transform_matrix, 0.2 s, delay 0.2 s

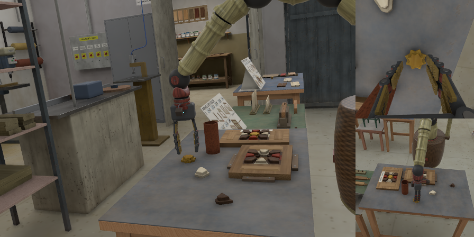R 738 13 58, -1 0 -100, 95 31 -1, 56. Base. Camera 171 1156 469, 45 -86 -22, -89 -44 -11
matrix: -0.309 0.951 -0.010 0.738 0.951 0.309 -0.002 0.013 0.001 -0.010 -1.000 0.058; gripper: 0.056
base: 0.000 0.000 0.000

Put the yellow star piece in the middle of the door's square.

matrix: -0.307 0.952 0.000 0.740 0.952 0.307 -0.001 0.013 -0.001 0.000 -1.000 0.056
